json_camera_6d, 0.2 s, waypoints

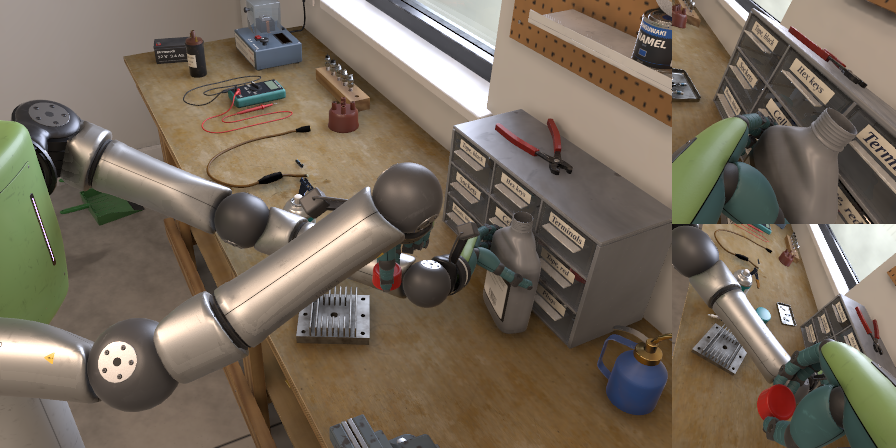R 70 62 896, 0 79 61, 9 -61 79, 31, tips 16 23 124, 23 69 125, 5 68 125, -10 43 55, -22 42 50. L 313 61 1166, 93 21 31, 13 60 -79, 96, tips 15 20 119, 21 -119 116, 4 -113 123, -12 -111 120, -28 -105 102. Camera 887, -1 -80 -60
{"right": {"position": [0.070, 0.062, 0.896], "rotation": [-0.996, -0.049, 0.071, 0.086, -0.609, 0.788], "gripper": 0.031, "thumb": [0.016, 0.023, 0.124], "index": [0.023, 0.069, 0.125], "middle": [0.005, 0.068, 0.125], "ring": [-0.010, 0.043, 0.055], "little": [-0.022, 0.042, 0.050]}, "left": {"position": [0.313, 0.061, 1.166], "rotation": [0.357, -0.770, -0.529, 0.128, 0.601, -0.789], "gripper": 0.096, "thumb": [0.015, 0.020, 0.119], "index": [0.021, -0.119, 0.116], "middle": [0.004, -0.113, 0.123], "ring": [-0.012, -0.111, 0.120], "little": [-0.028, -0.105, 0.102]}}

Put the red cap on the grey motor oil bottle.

{"right": {"position": [0.070, 0.062, 0.896], "rotation": [-0.996, -0.049, 0.071, 0.086, -0.610, 0.788], "gripper": 0.016, "thumb": [0.018, 0.053, 0.114], "index": [0.022, 0.053, 0.120], "middle": [0.006, 0.055, 0.120], "ring": [-0.011, 0.042, 0.056], "little": [-0.022, 0.042, 0.050]}, "left": {"position": [0.314, 0.061, 1.165], "rotation": [0.356, -0.771, -0.528, 0.125, 0.599, -0.791], "gripper": 0.096, "thumb": [0.016, 0.017, 0.121], "index": [0.021, -0.120, 0.116], "middle": [0.004, -0.113, 0.122], "ring": [-0.012, -0.112, 0.119], "little": [-0.028, -0.102, 0.103]}}
